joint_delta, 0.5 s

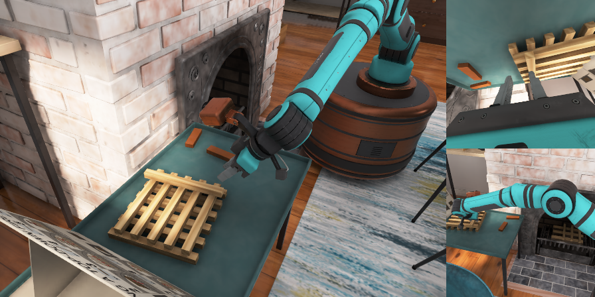R joints 78 58 56 -43 60 91, 161 -1102 552, -53 -31 -79, 52 -86 -1, 34. Base. Camera 626 -1519 1100, -60 52 -60, 64 77 3

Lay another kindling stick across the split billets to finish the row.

R500499501500499501500 B505482518
